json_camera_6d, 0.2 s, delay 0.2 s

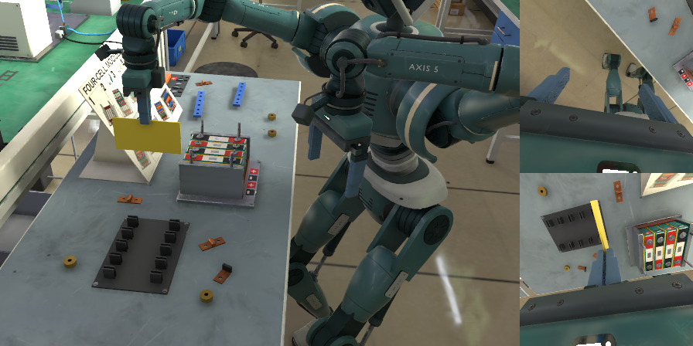R -245 -119 1117, -4 82 57, 9 -56 82, 2. L 123 -5 888, -4 82 57, -43 -53 73, 110. Base. Camera 824, 4 -82 -57
{"right": {"position": [-0.245, -0.119, 1.117], "rotation": [-0.995, -0.087, 0.050, 0.090, -0.561, 0.823], "gripper": 0.002}, "left": {"position": [0.123, -0.005, 0.888], "rotation": [-0.901, 0.215, -0.377, -0.432, -0.526, 0.733], "gripper": 0.110}, "base": [0.000, 0.000, 0.000]}

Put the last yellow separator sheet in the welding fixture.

{"right": {"position": [-0.245, -0.119, 1.117], "rotation": [-0.995, -0.087, 0.050, 0.090, -0.561, 0.823], "gripper": 0.000}, "left": {"position": [0.123, -0.005, 0.888], "rotation": [-0.901, 0.214, -0.377, -0.432, -0.526, 0.732], "gripper": 0.110}, "base": [-0.037, -0.068, 0.002]}
